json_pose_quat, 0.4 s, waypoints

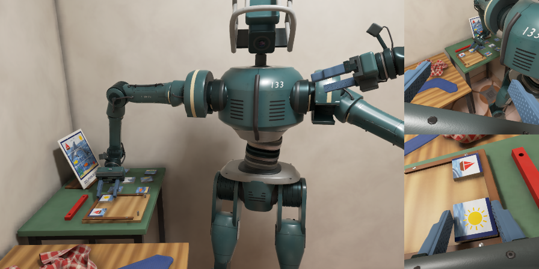R 133 -592 856, 79 21 -57, 26 -97 -1, 55. L 309 179 1329, -23 -92 -32, -89 33 -32, 110. Base. Camera 1142 101 1425, -93 -26 -27, -27 96 -3
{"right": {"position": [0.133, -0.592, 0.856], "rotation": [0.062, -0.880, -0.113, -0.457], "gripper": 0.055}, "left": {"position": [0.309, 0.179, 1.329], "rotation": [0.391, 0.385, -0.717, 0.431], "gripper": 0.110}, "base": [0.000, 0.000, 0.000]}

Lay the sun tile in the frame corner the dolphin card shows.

{"right": {"position": [0.131, -0.596, 0.854], "gripper": 0.066}}
